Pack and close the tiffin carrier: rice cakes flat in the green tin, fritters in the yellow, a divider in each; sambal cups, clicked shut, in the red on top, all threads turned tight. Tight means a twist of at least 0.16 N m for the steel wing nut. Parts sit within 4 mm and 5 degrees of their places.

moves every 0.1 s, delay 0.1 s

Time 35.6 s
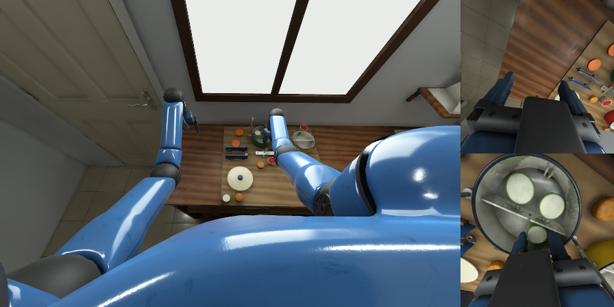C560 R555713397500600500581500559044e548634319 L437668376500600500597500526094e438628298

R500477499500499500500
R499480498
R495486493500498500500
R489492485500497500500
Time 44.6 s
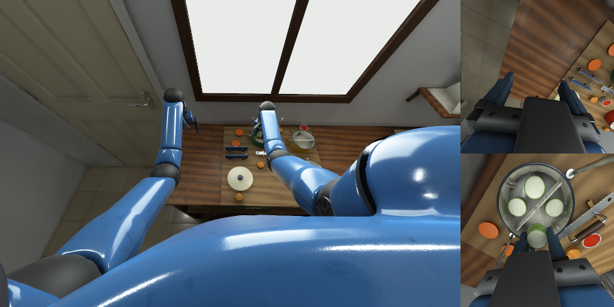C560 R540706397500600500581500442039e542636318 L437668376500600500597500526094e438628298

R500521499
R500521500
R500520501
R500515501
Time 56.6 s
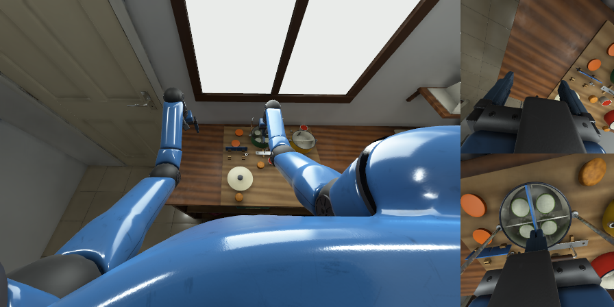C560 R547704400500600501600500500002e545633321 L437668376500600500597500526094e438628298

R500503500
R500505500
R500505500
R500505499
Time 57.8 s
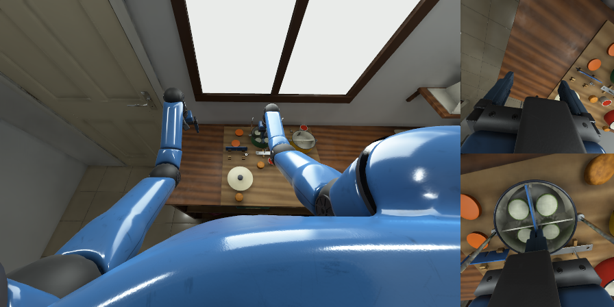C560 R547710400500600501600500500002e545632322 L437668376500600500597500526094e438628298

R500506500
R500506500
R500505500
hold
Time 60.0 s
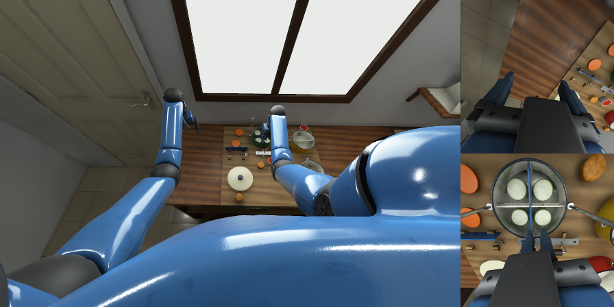C560 R555702390497600506597501525016e548643307 L437668376500600500597500526094e438628298

R550498487505477503500
R554498489505476503500
R554498489505476503500
R552498489505477502500
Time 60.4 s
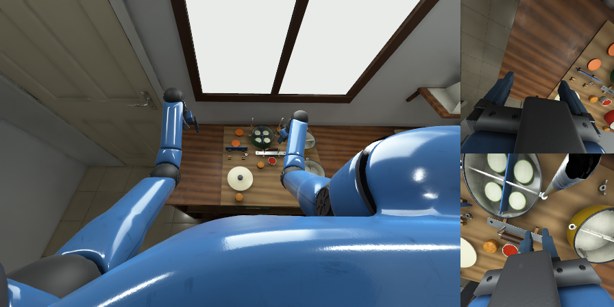C560 R578701385489599512582503557022e558644303 L437668376500600500597500526094e438628298

R549498490505478502500
R542498491504481502500
R534499493503485502500
R524499495502490501500
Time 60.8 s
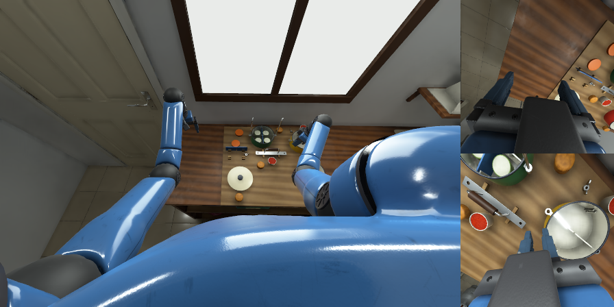C560 R597701382481597514562501579022e568641304 L437668376500600500597500526094e438628298

R515499497502494500500
R507499498501497500500
hold
hold
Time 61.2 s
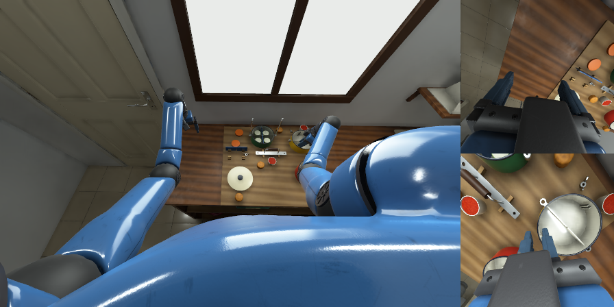C560 R601701381480597514557500582022e570640305 L437668376500600500597500526094e438628298

R500500500
R500501500
R500507500
R501514500500499500500
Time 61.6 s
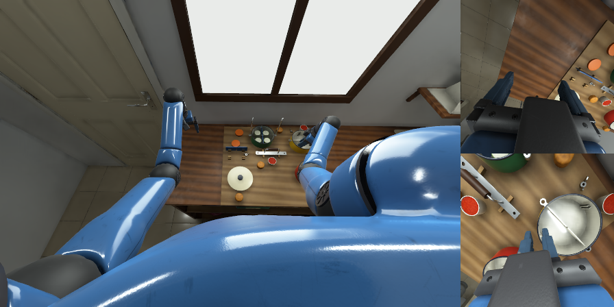C560 R601702381480597514557500582022e570640305 L437668376500600500597500526094e438628298

R501520500
R500522499
R500519499500500499500
R500515500
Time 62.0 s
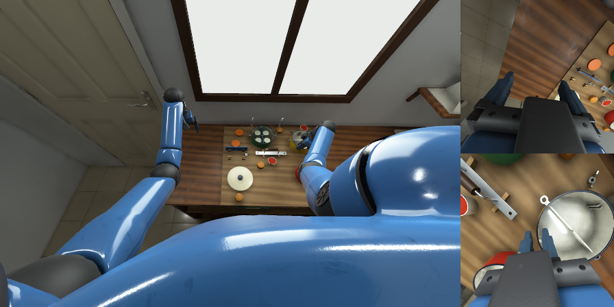C560 R601711380480597514556500583022e571639306 L437668376500600500597500526094e438628298

R500508500
R500502500
hold
R500500500500500500478
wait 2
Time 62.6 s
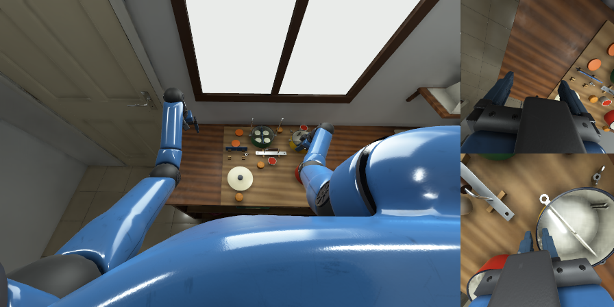C560 R601713381480597514556500583022e571638307 L437668376500600500597500526094e438628298

hold
R500499499
hold
hold
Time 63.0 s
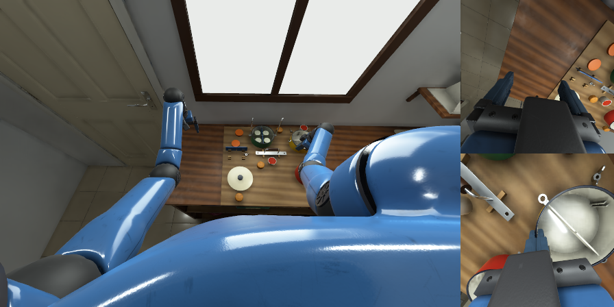C560 R601713380480597513556500583004e571638306 L437668376500600500597500526094e438628298

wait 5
R500496500 L500497500
R500489500e500491500 L500490500e500491500
R500482500e500481500 L500482499e500482500
R501478500e500477500 L500479499e500478499
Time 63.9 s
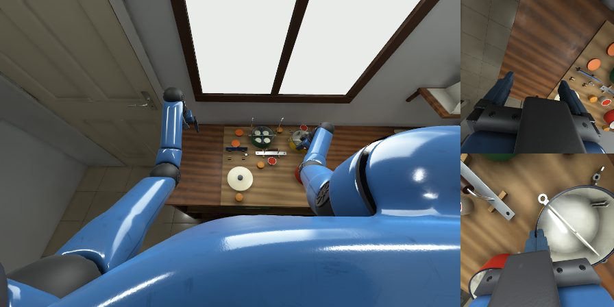C560 R601713380480597513556500583004e571637306 L437668376500600500597500526094e438627298

R500479499e500480499 L499481498e500480499
R500484499e500487499 L499486499e500486500
R500493500
hold
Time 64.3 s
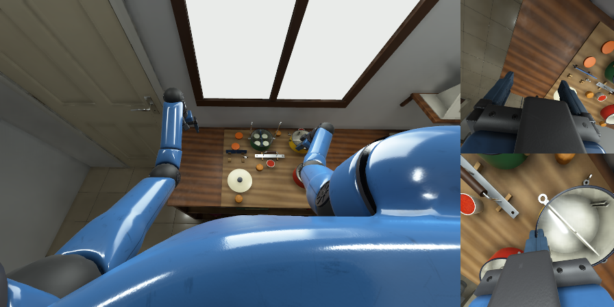C560 R601713381480597513556500583004e571638307 L437668376500600500597500526094e438628298

hold
hold
hold
R498492498
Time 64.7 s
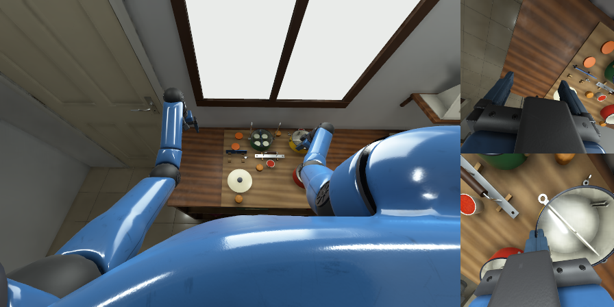C560 R601713380480597513556500583004e571638306 L437668376500600500597500526094e438628298

R494485497 L500499499
R483482494
R472481491
R462481488
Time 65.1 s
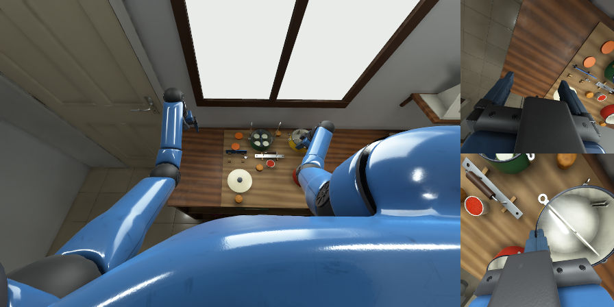C560 R596707379481597513557500582004e566643301 L437668376500600500597500526094e438628298

R456481486
R452482484500501500500
R451482484
R451482485
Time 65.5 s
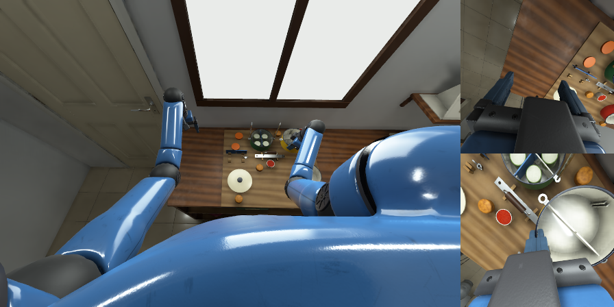C560 R579700373481597514557500582004e557649293 L437668376500600500597500526094e438628298

R451483485
R451483485
R452482485
R454482490501501501500
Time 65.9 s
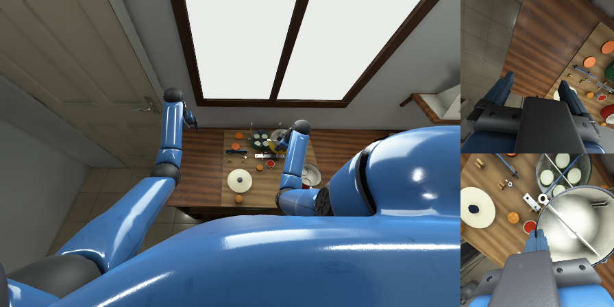C560 R555692366481597514558500582004e547653281 L437668376500600500597500526094e438628298

R458482498
R466482511
R475482524500500500500
R486484536
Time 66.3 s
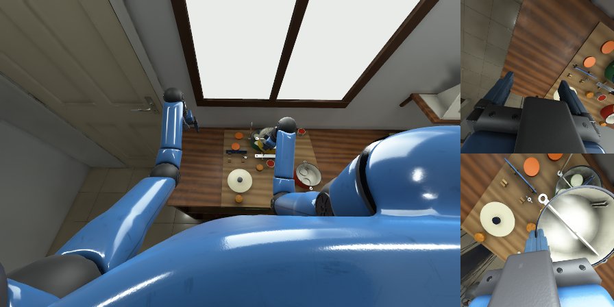C560 R539684367481597514558500581004e544652286 L437668376500600500597500526094e438628299

R494485544501501500500
R498486542
R500488535
R501491525
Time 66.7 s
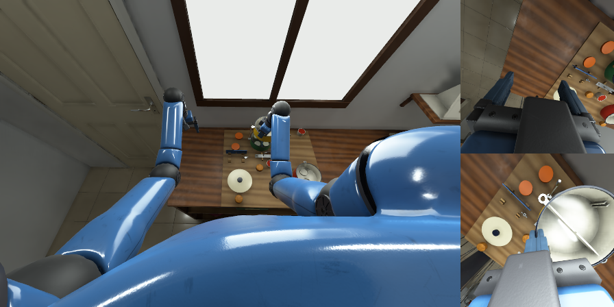C560 R536679384481597514559500581004e544646302 L437668376500600500597500526094e438628298

R500493516
R500496507
hold
hold
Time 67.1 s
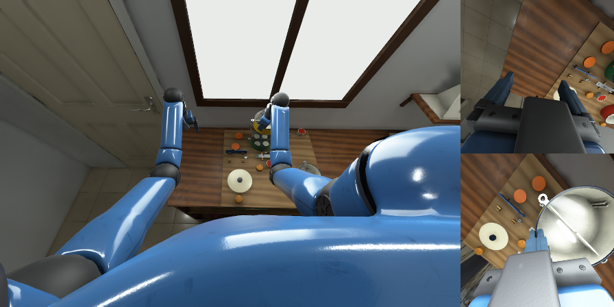C560 R536677391481597514559500581004e545644306 L437668376500600500597500526094e438628298

hold
R500501500
R500503500
R500504499
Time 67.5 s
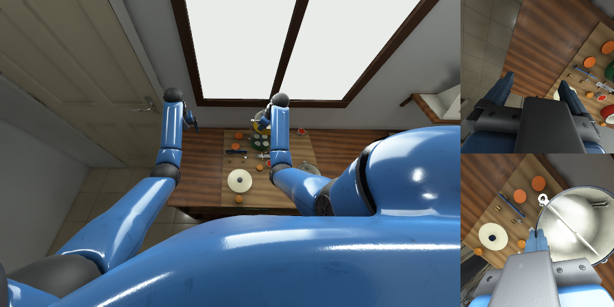C560 R536678391481597514559500581004e544644306 L437668376500600500597500526094e438628298

R500505499500501499500
R500505499
R500504500500500500500
R500504500
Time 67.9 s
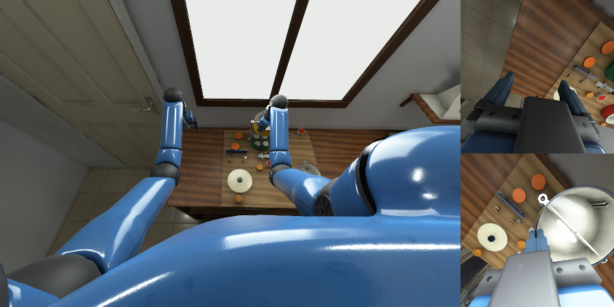C560 R536680391481597514560500580004e544644305 L437668376500600500597500526094e438628298

R501504500
R500505499
R500503499
hold
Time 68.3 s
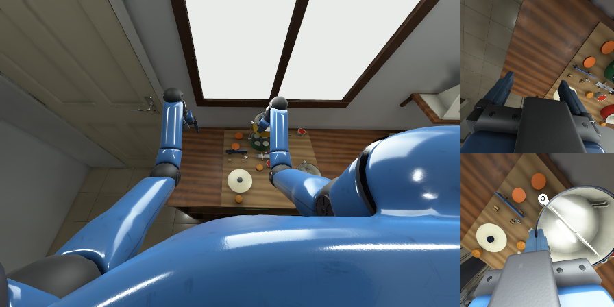C560 R536683391481597513560501580004e544644305 L437668376500600500597500526094e438628298

hold
R500506500
R500514500
R500522499
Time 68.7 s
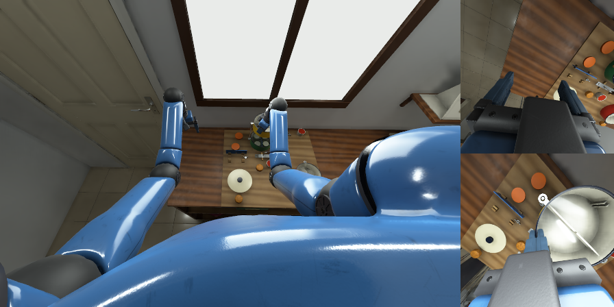C560 R536686391481597513560501580004e544645304 L437668376500600500597500526094e438628298

R500526500
R500528500
R500528500
R500526499
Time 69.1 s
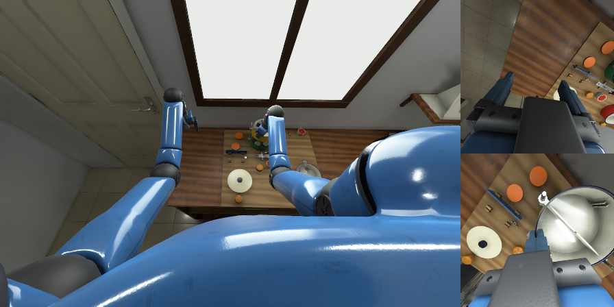C560 R536699391481597513560501580004e544645303 L437668376500600500597500526094e438628298

R501523499
R501516499
R500510499
R500507500
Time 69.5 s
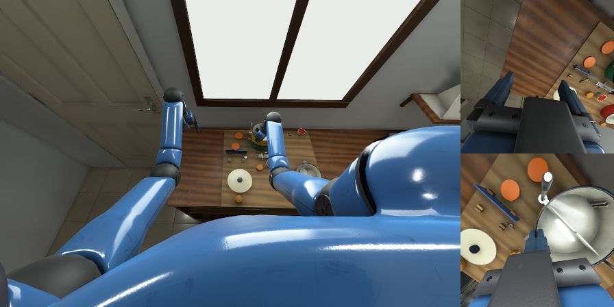C560 R536707391481597513560501580004e544645303 L437668376500600500597500526094e438628298

R500506500
R500503500
hold
hold
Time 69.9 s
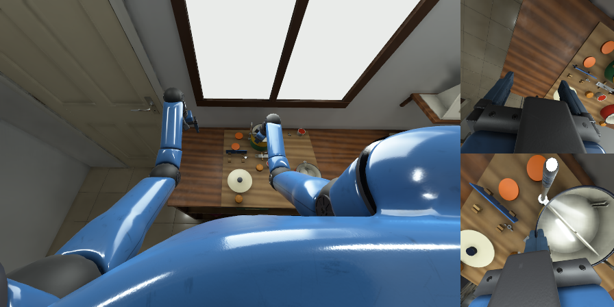C560 R536709391481597514560501580004e544645303 L437668376500600500597500526094e438628298

R500499499500500500516
hold
hold
hold
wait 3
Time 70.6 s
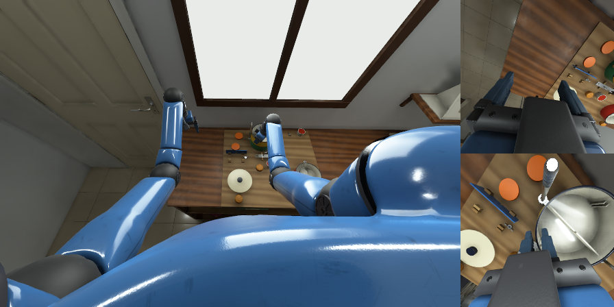C560 R536709391481597514560500580020e544645303 L437668376500600500597500526094e438628298

R500500500
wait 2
R500493500
R500485500
R501480499
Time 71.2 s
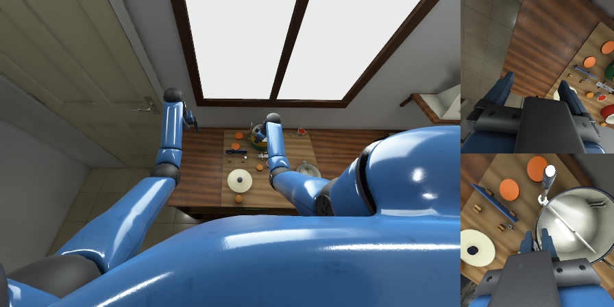C560 R536706391481597514560500580020e544645303 L437668376500600500597500526094e438628298

R502477499500501500500
R509477498500506500500
R516478496500511500500
R524476494500515501500
